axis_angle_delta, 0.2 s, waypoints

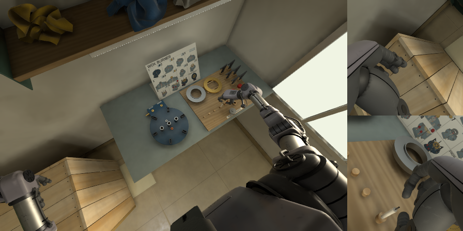R 381 -581 95, 0 -1 -100, 87 50 0, 11, tips 15 28 108, 22 65 109, 5 44 75, -11 40 66, -27 38 59. L 410 524 292, -54 21 -81, -84 -13 52, 96, tips 15 12 123, 26 -105 124, 5 -106 125, -16 -106 122, -40 -102 103. Base. Camera 208 -30 943, 31 -19 -93, -53 -85 0

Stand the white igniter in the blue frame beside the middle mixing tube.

right position: 0.2 0.1 -2.1; rotation: 0.92 -0.22 -0.31 0.1; thumb: 0.0 0.0 0.0; index: 0.0 0.0 0.0; middle: 0.0 0.0 0.0; ring: 0.0 0.0 0.0; little: 0.0 0.0 0.0
left position: 0.0 0.0 0.0
base: 0.0 0.0 0.0
